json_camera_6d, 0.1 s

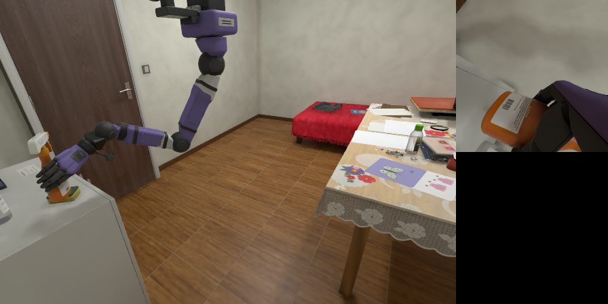R -595 98 748, -81 58 4, 24 40 -88, 74, tips 16 0 123, 22 91 122, 5 87 123, -13 84 119, -28 85 105. Base. Camera 562, -6 -90 -43
{"arm": {"position": [-0.595, 0.098, 0.748], "rotation": [0.533, 0.706, 0.466, 0.244, 0.399, -0.884], "gripper": 0.074, "thumb": [0.016, 0.000, 0.123], "index": [0.022, 0.091, 0.122], "middle": [0.005, 0.087, 0.123], "ring": [-0.013, 0.084, 0.119], "little": [-0.028, 0.085, 0.105]}, "base": [0.000, 0.000, 0.000]}

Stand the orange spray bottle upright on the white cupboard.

{"arm": {"position": [-0.596, 0.096, 0.748], "rotation": [0.532, 0.706, 0.467, 0.243, 0.401, -0.883], "gripper": 0.058, "thumb": [0.014, 0.014, 0.122], "index": [0.021, 0.076, 0.123], "middle": [0.005, 0.085, 0.123], "ring": [-0.013, 0.085, 0.119], "little": [-0.028, 0.086, 0.106]}, "base": [0.000, 0.000, -0.003]}
